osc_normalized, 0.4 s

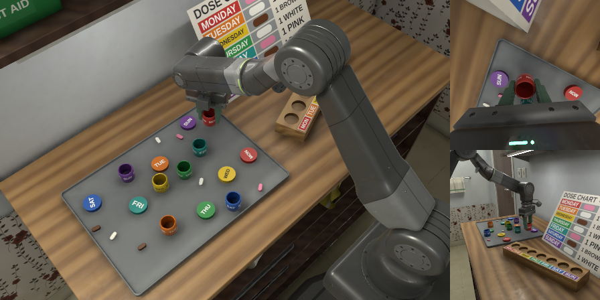R 673 42 903, 1 0 -100, -87 -50 -1, 39. Base. Camera 45 540 1856, 44 -39 -81, -68 -74 -2

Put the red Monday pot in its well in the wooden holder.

[-0.184, -0.214, 0.238, -0.003, 0.006, -0.049, 0.47, 0.000, 0.000, 0.000]
